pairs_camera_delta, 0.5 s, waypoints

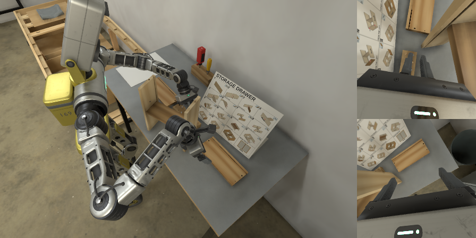R 93 112 773, 46 42 79, 29 77 -58, 110. L 75 -37 1105, 32 87 38, -83 45 -34, 20. Base. Camera 1001, 0 -60 -80

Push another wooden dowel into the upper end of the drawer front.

R: position x=+0 y=+0 z=+0 | L: position x=-1 y=+43 z=+70 rotation rx=+0.5 ry=-0.3 rz=+0.2 | base forward=+0 left=+0 turn_left=+0.0
